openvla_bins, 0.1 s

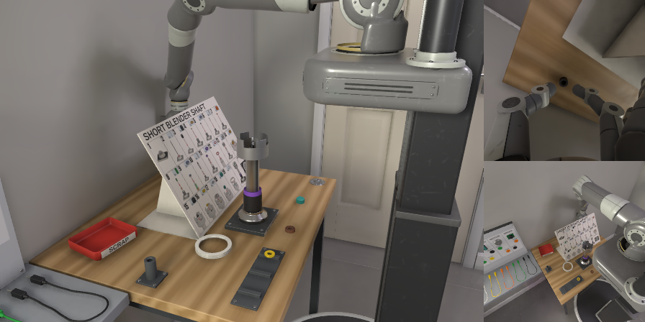R -212 -11 1355, -2 94 34, 12 34 -93, 28, tips 0 -27 176, 30 125 156, 0 24 178, -30 124 157. Base. Camera 1326, -1 -93 -38

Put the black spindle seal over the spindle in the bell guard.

128 129 128 128 128 128 47 128 128 128 128 128 128 128 128 128 128 128 128 128 128 128
